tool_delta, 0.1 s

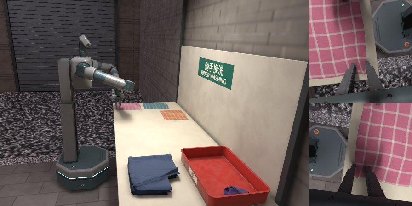R -373 760 2264, -3 99 12, 98 0 20, 28. L -411 760 2456, 3 99 -12, -98 0 -20, 28. Base. Camera 775, 1 29 96, 100 -4 0

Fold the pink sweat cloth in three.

R500504503500500500495 L500496502500500500496 B500500500
